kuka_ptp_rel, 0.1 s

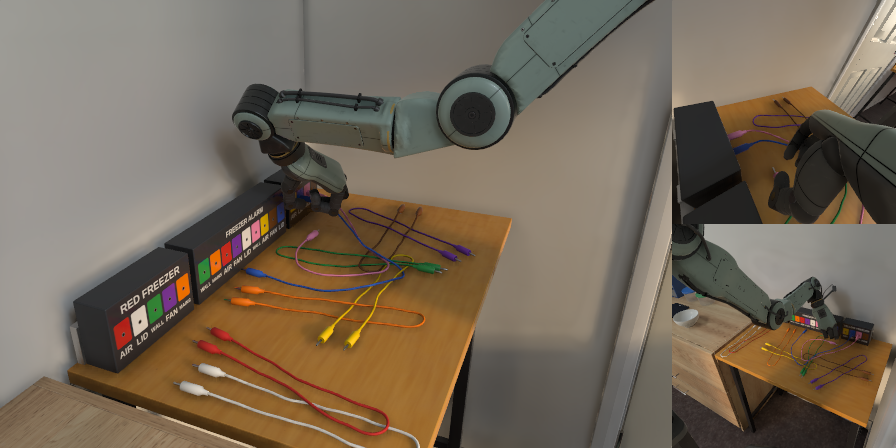R joints -7 33 57 -34 -105 148, 666 -71 60, 31 -20 -93, -73 -67 -10, 11, tips 22 35 129, 23 78 130, 8 52 89, -13 49 79. Torso joints 721. Camera 131 798 494, 44 -80 -41, -88 -48 0

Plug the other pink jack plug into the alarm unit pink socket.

PTP_REL {A1 0.21, A2 1.61, A3 -3.69, A4 2.03, A5 0.58, A6 2.86}
GRIP(11.0)
